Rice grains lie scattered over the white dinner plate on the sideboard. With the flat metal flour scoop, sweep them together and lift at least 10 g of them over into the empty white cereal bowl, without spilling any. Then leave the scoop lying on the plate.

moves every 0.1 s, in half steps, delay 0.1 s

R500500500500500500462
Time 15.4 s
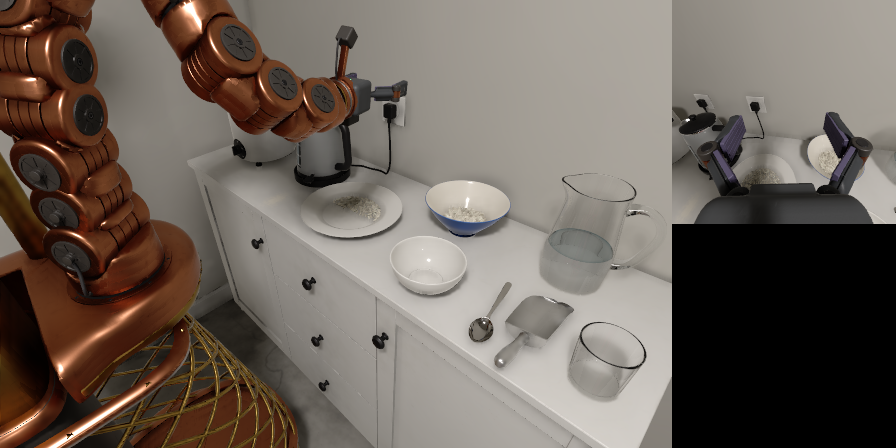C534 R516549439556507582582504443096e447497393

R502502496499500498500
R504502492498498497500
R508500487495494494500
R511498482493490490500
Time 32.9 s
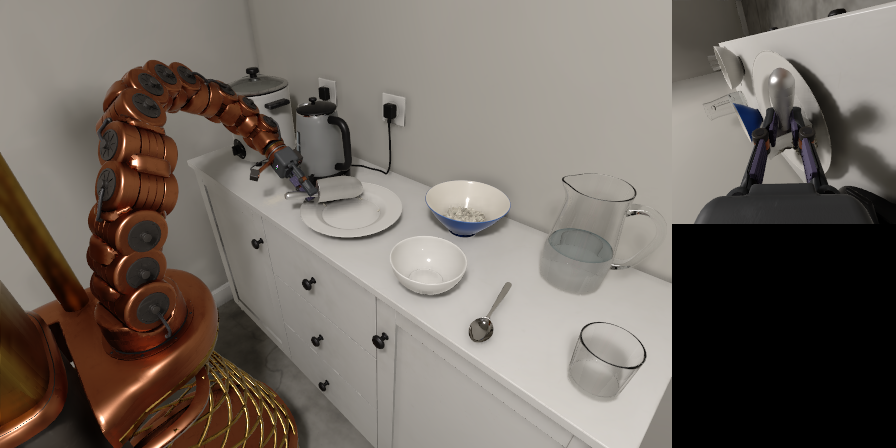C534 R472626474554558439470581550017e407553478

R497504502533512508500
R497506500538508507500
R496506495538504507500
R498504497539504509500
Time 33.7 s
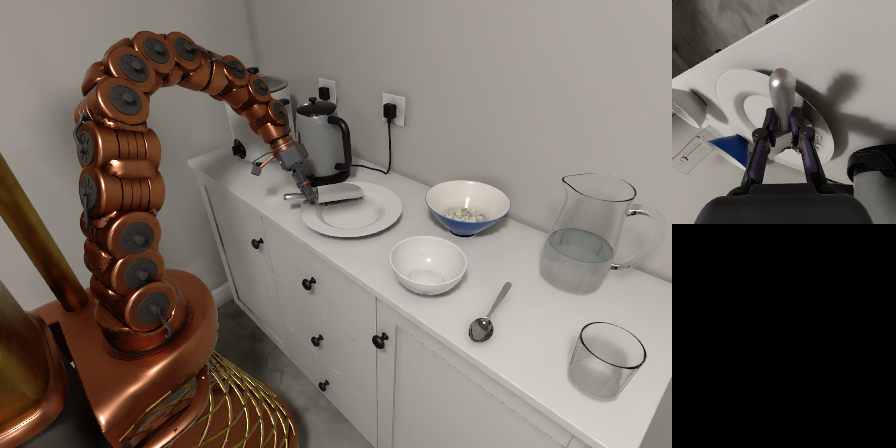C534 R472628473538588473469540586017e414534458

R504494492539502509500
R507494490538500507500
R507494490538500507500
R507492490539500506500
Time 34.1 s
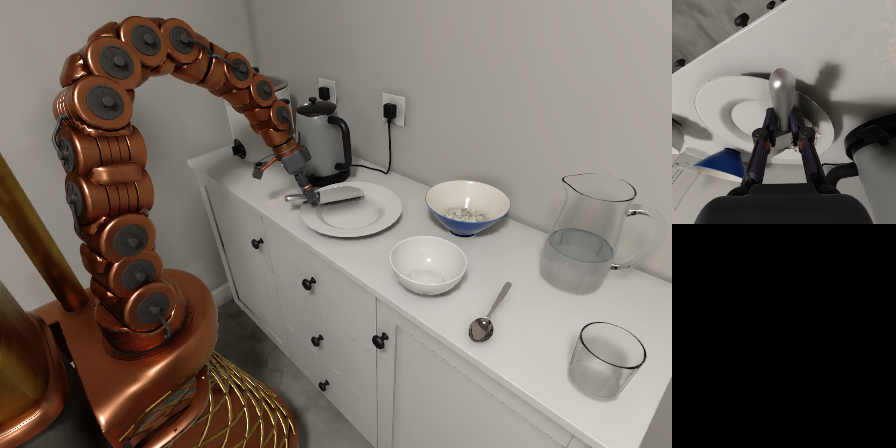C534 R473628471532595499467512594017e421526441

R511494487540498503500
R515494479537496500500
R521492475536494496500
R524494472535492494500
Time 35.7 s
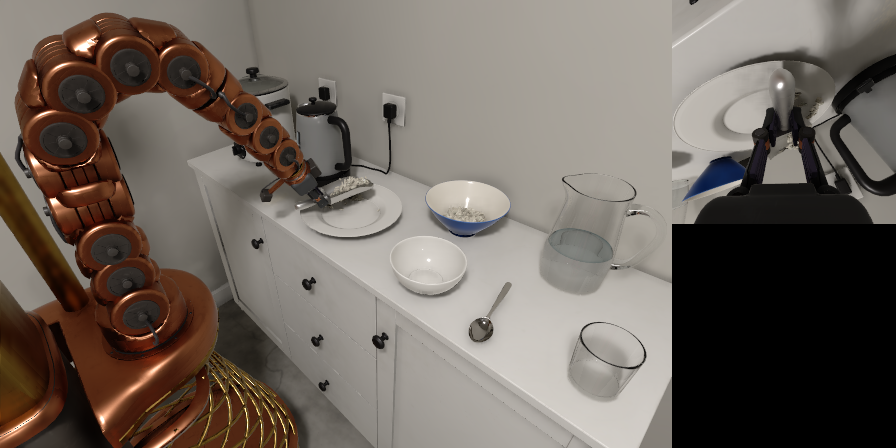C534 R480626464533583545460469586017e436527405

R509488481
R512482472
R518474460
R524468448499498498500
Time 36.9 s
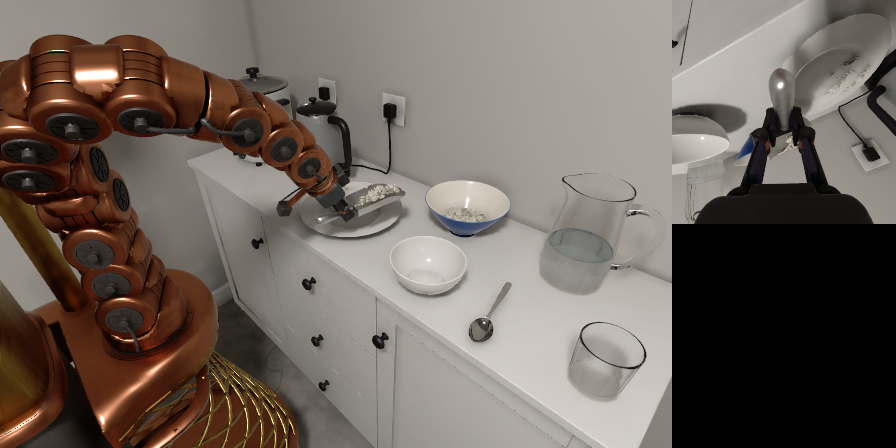C534 R498614425532583545458469586017e439529365

R543500414e510526433
R542500415497500500500
R542504415497498500500
R542504415
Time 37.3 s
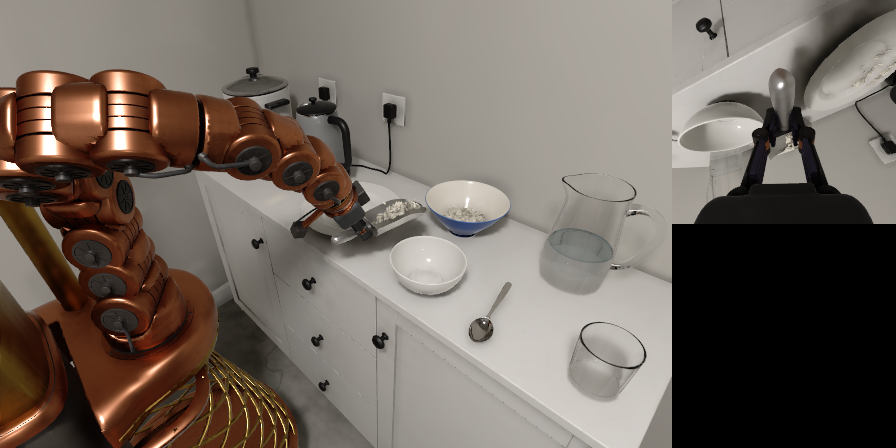C534 R507614407532584545457470585017e441535351

R541504418
R537504426
R533502436
R527502448496500498500
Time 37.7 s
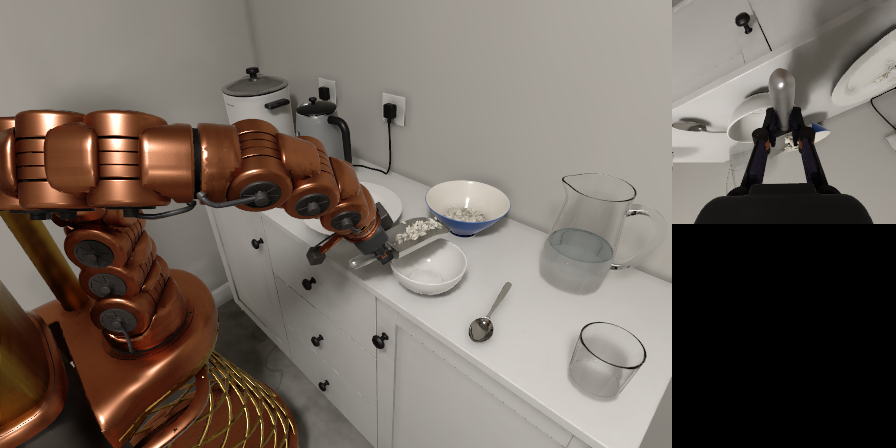C534 R514615391531584545457470585017e443540341

R520502460e508502491
R512504476e509496498
R508502487500500500500e506496501
hold
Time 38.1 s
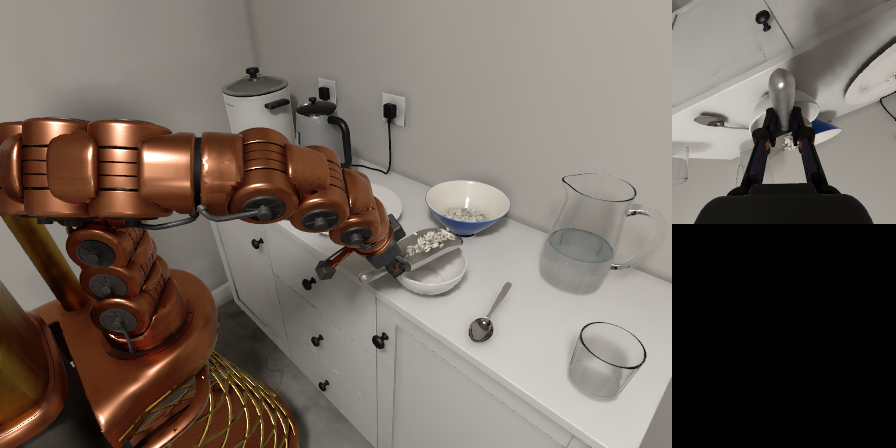C534 R518616385532584544456472585017e444541340

R500498497
hold
hold
hold
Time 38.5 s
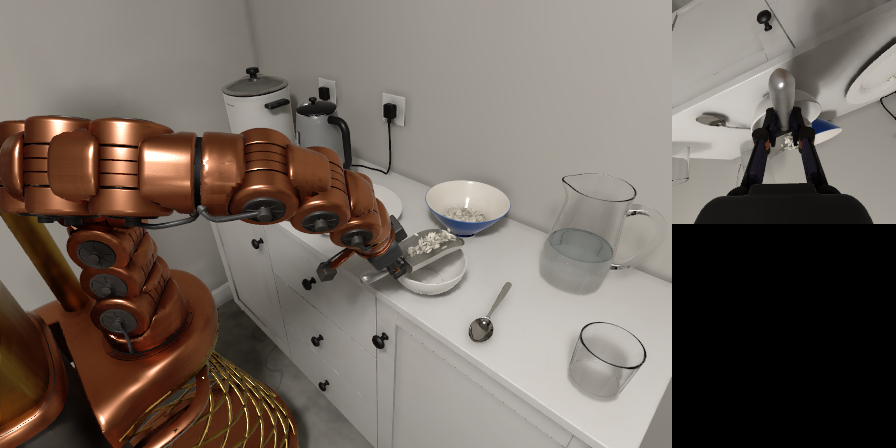C534 R518616385532584544456472585017e444540340

hold
hold
hold
hold
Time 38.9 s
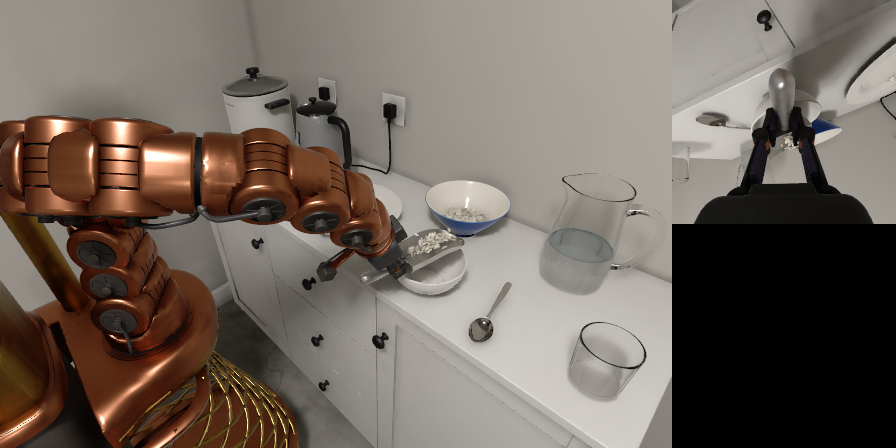C534 R518616385532584544456472585017e444540340

hold
hold
R502498499494500499500
R502496499489500498500
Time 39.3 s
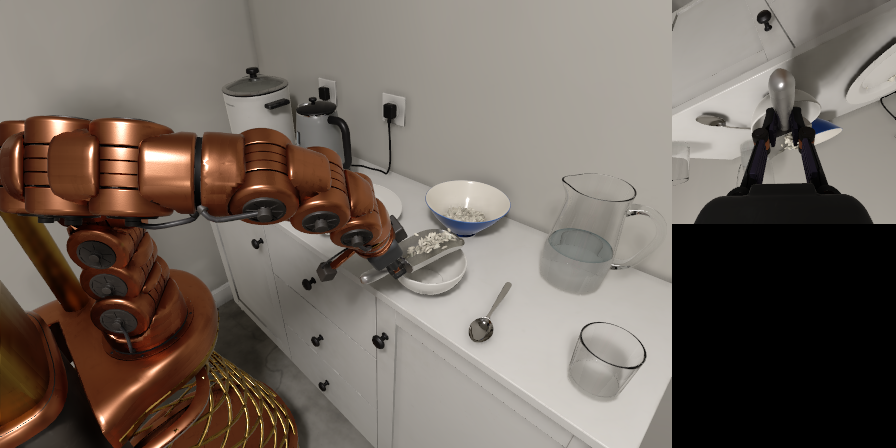C534 R518616384532585543456473586017e445540341

R500494497482498499500
R499492496473498500500
R499490496467500499500
R500488497464500499500
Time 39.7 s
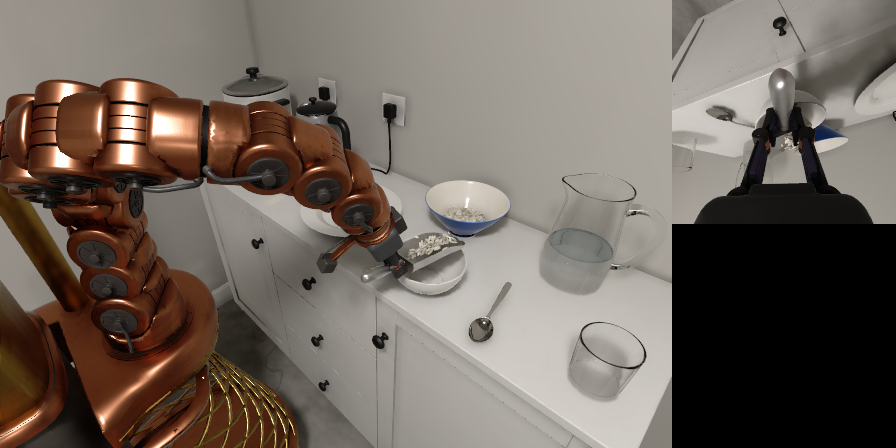C534 R518614384532591527456490589017e446531351

R500488497463500500500
R502488499460498500500
R502488499462498498500
R502488499462500498500
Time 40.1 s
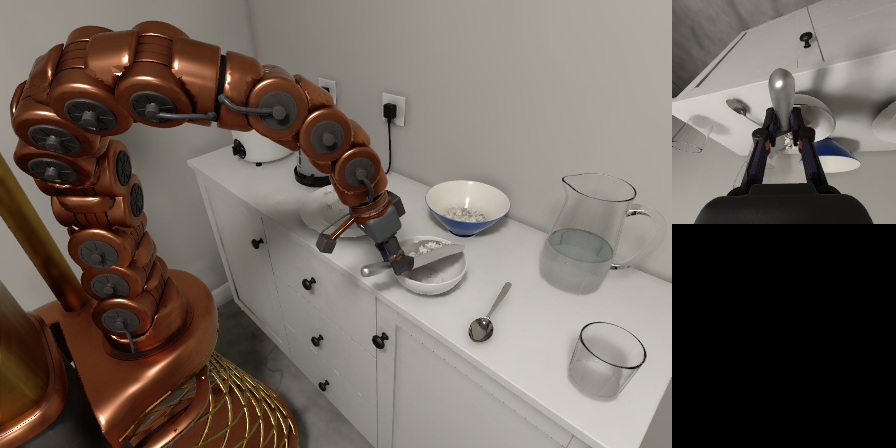C534 R518612383532595500455515588017e447522370

R502488499462500498500
R501486502463498497500
R501488502464496494500
R501490502464496492500
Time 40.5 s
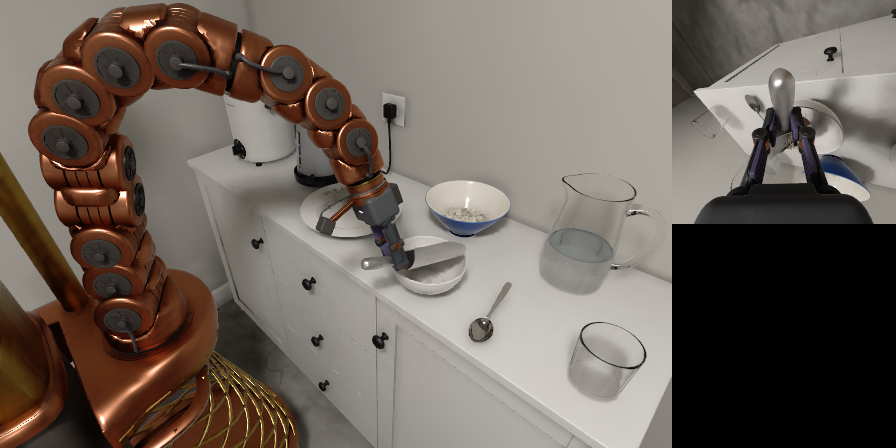C534 R518610383534591475454540580017e447519391

R500492503465494489500
R500494503466492488500
R498496501466492488500
R500496503467492485500
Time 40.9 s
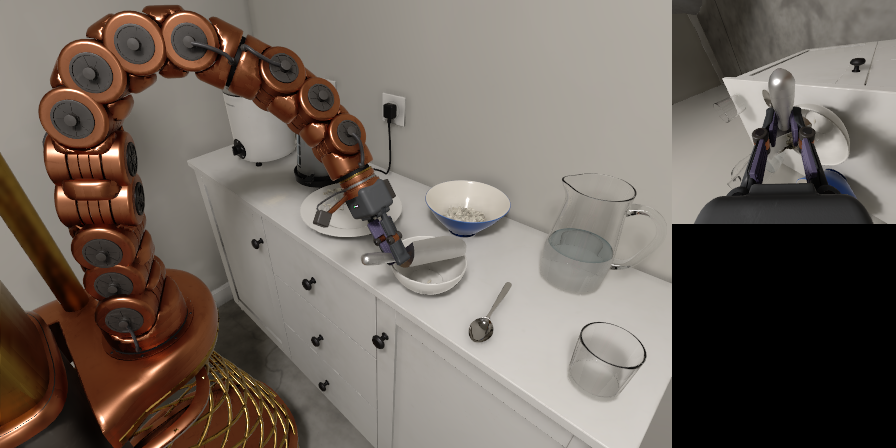C534 R518609383543578455455562564017e443523412

R498494504467490485500
R498496504467490485500
R498496504467492485500
R500496503467492485500
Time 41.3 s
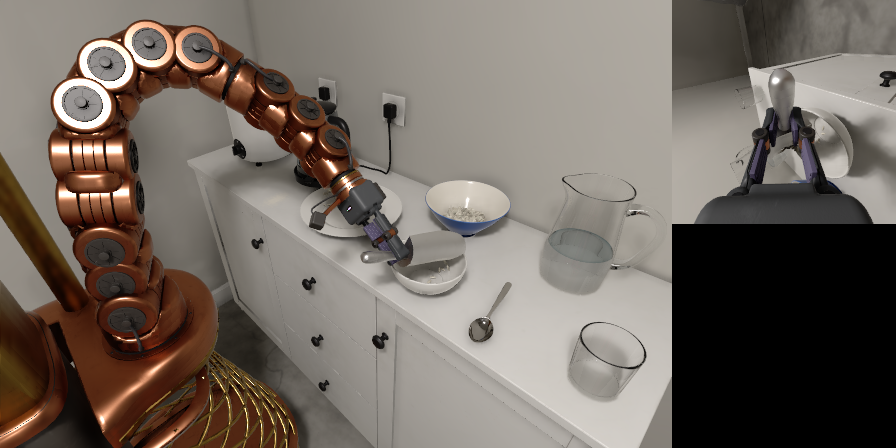C534 R518608384555559441460581543017e436535432

R498496504465492486500
R497498502465492486500
R499496506467490485500
R499498506468492486500e473592552
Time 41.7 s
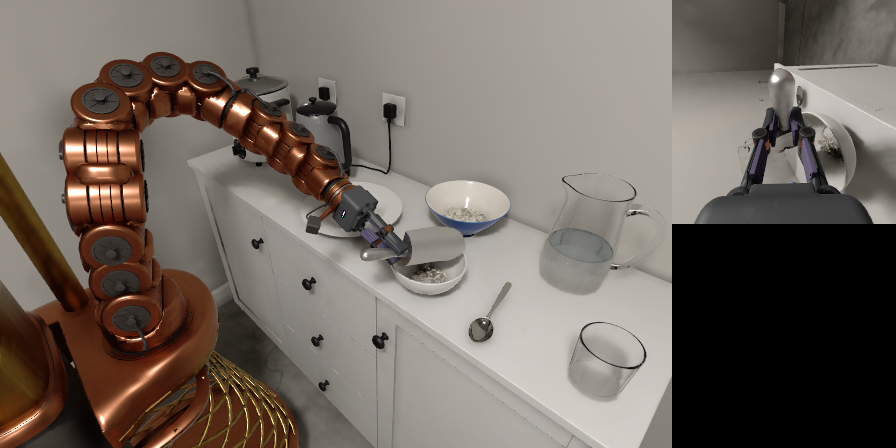C534 R518607385565536433467593518017e429555448

R498496504468494486500e480582540
R498496504472494488500
R499498506481494491500
R498498501491498494500e499518508
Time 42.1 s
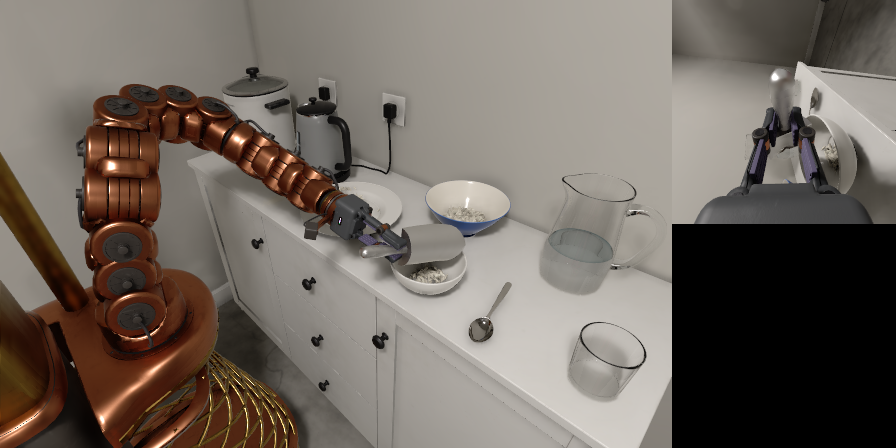C534 R518607386571516431475597498017e424572454

R499500498503502500500
R500502497515504507500
R502502496524506509500
R502500496529508513500
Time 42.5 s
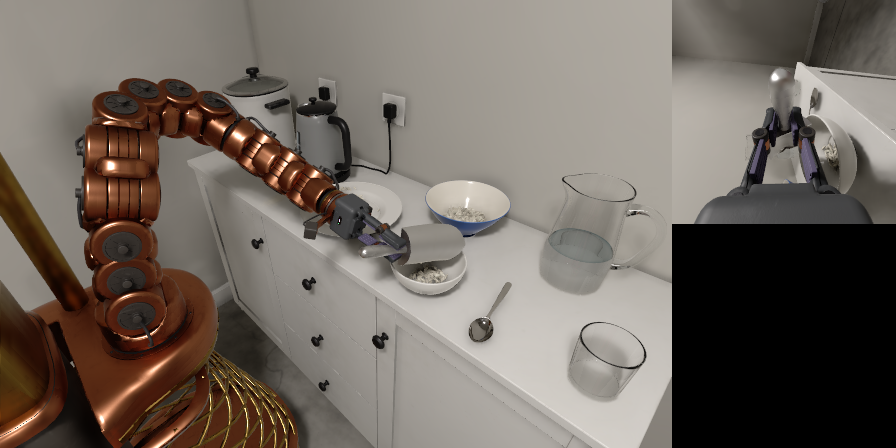C534 R518607386568525431472596506017e427561451

R502500496532508514500
R502500496534508512500
R501500494534508512500
R503500498534508512500
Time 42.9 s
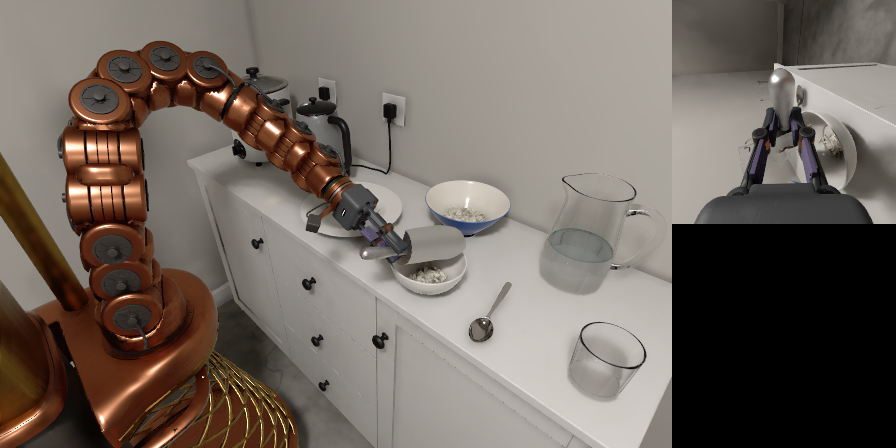C534 R518607385560548436464588531017e434540437

R503500500535508514500
R499500498535508514500
R495500504534508512500
R495500516534506512500
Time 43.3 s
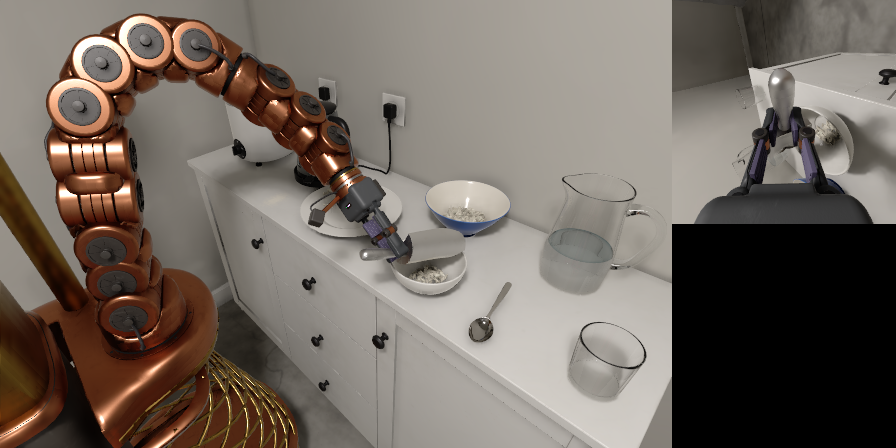C534 R518607385550569447458572555017e440525418

R484500536533504515500
R474502556535500517500
R467504576535498517500
R461504586535496517500
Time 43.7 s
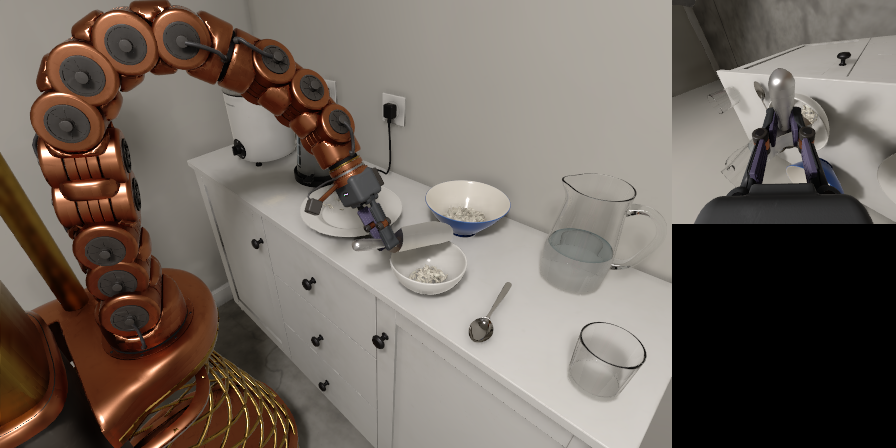C534 R513607396540585467451551571017e441518403

R460506591533494518500
R459510590534494520500
R460514591534496520500
R459514592535496517500
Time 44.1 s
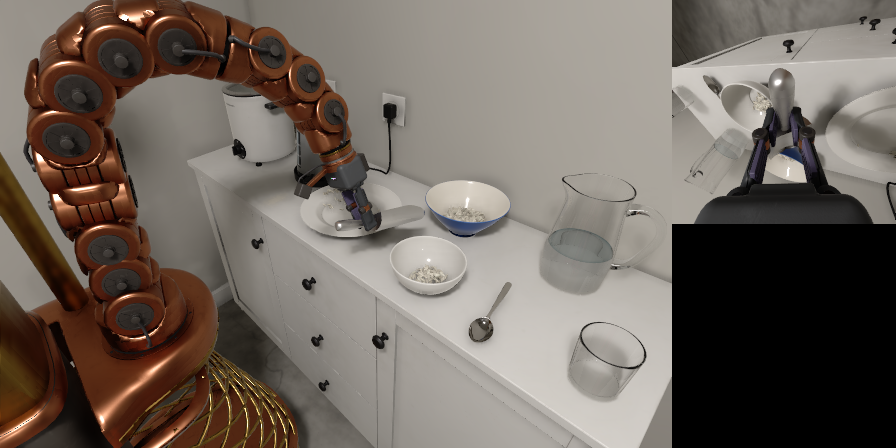C534 R504609415529595490443525578017e442517395

R459518592533496515500
R459520590531496515500
R461526588528496514500e524526485
R461530586527496513500e526530491
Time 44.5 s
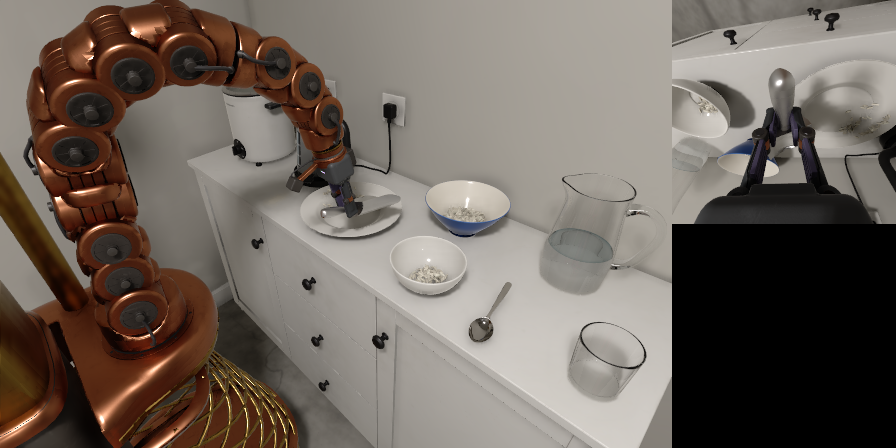C534 R495613434518598512440502580017e446521392

R462530580524496512500e523528501
R466526572523496511500e521524505
R475522551516498508500e515520504
R484514532511498505500
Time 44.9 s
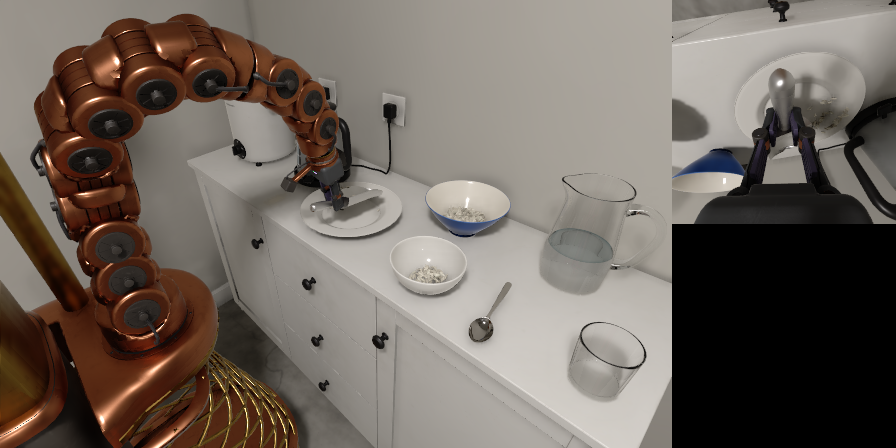C534 R489619449510596526438485577017e450526393

R492508516
hold
hold
hold
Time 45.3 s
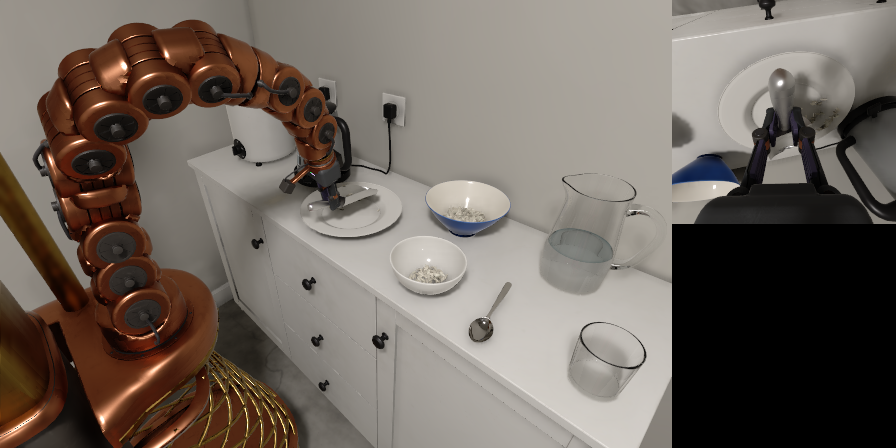C534 R488620451510595529438483577017e450527393

hold
hold
R501508502
R501518502502500499500
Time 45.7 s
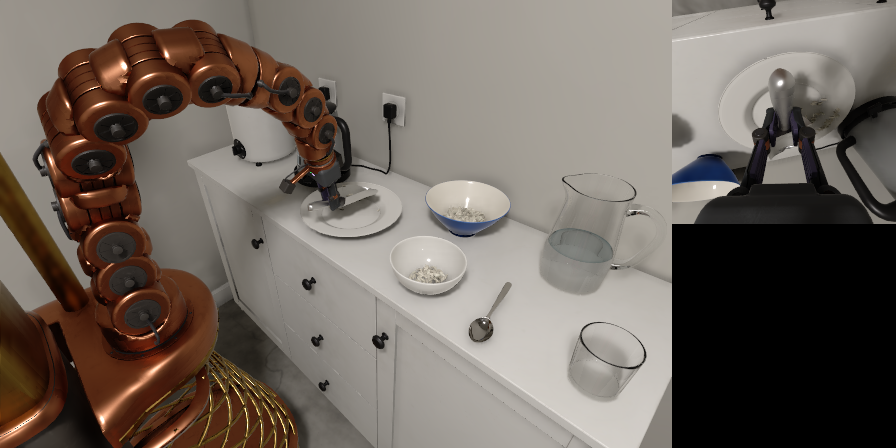C534 R488621451510595529438483577017e451527394

R501530502503500498500
R501538502505500496500
R502540503505500496500
R500534500503500498500
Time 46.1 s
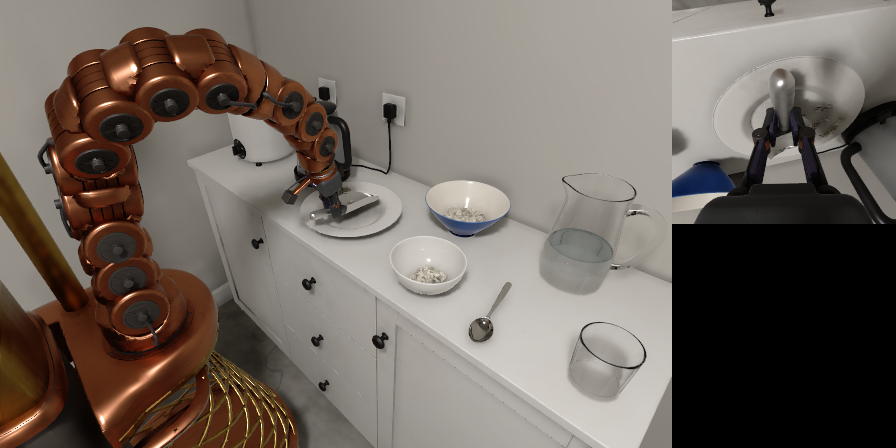C534 R488629452511595531438483576017e453531395

R501520502502500496500
R500510500
R500504500502500499500
R502500499
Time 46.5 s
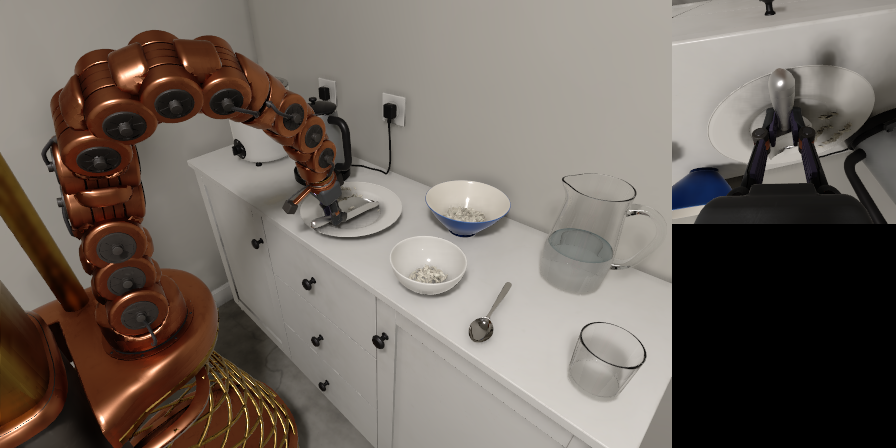C534 R488632452513594532437483576017e454532395

hold
hold
R500500500500500500513
hold
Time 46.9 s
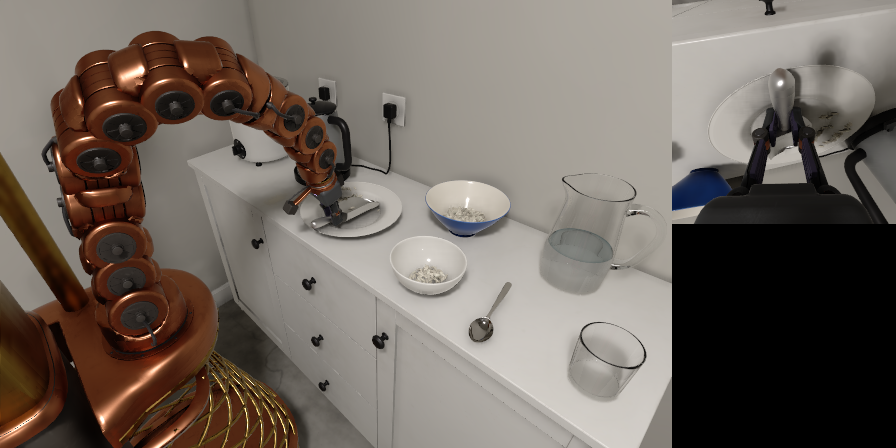C534 R488632452513594532437482576017e454532395

hold
hold
hold
hold
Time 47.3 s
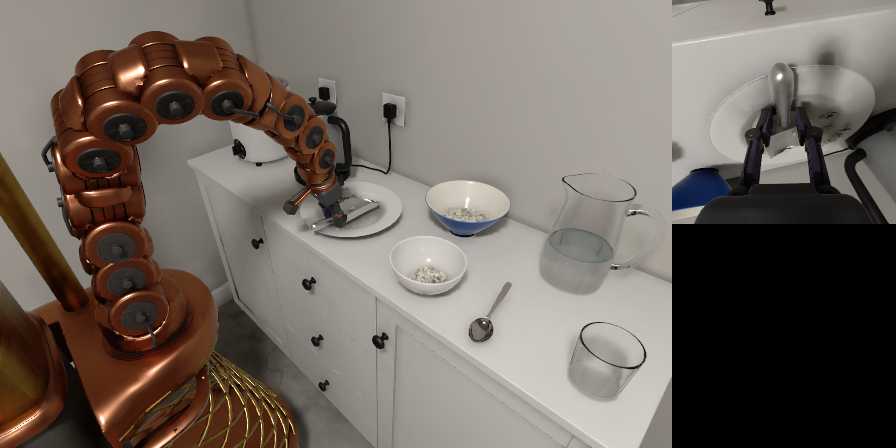C534 R488632452513594532437482576030e454532395

hold
hold
R499490498500500500540
R498478494500500500540
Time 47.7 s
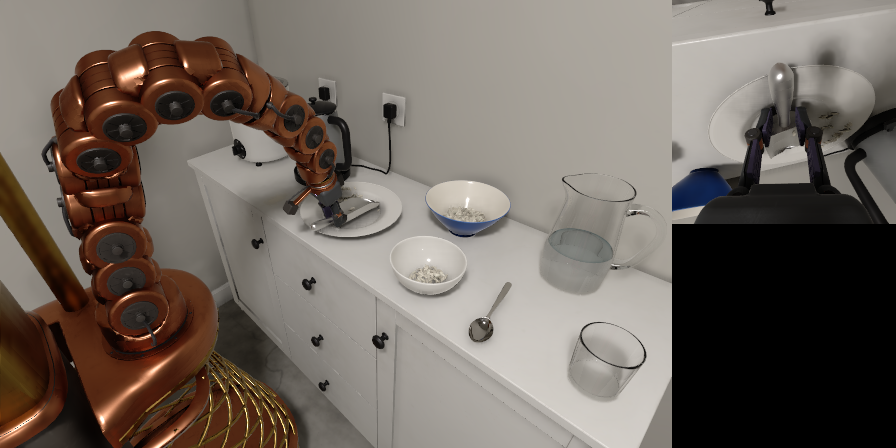C534 R488631452513594532437482576030e453532395

R495460486500500500540
R491442482500500500540
R490422480500500500540
R491412482498500501540
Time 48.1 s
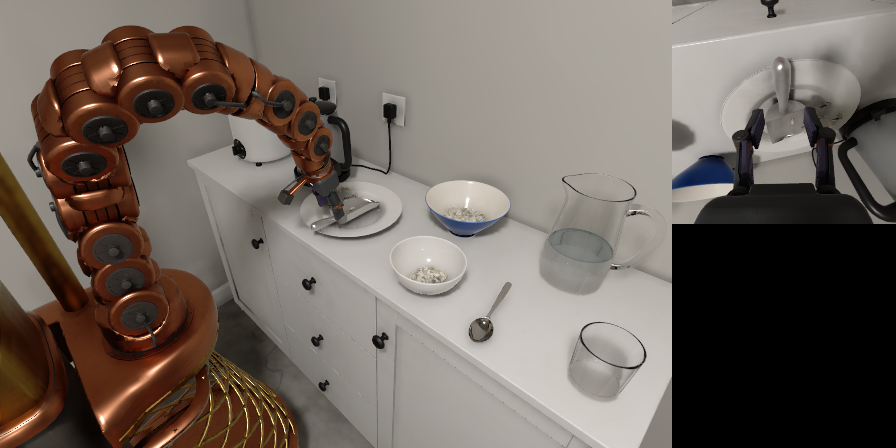C534 R487619448513594533437483576060e447526388

R491412482498500501536
R494424485
R498444491
R496466495
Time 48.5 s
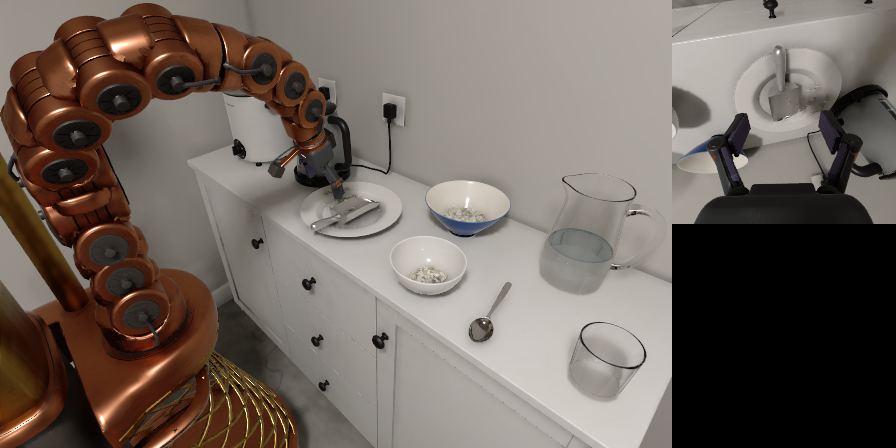C534 R486602445514594532437483576095e441520383

R496486498
R499496498
hold
hold
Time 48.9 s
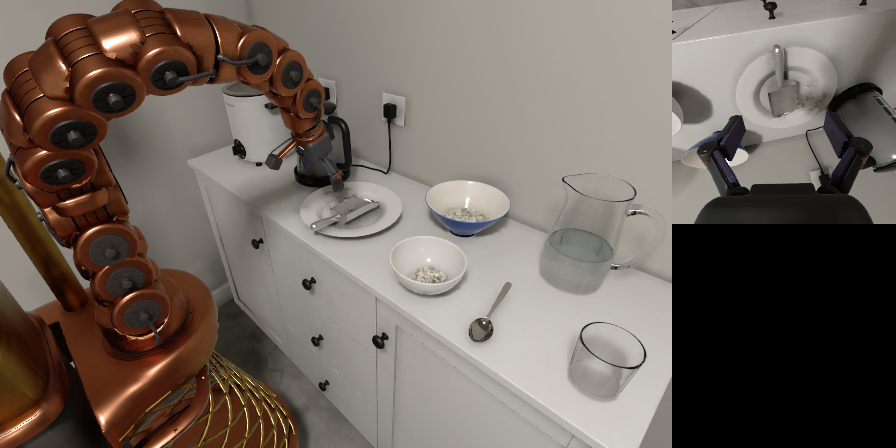C534 R485600445513594532437483576096e440519383

hold
hold
hold
hold
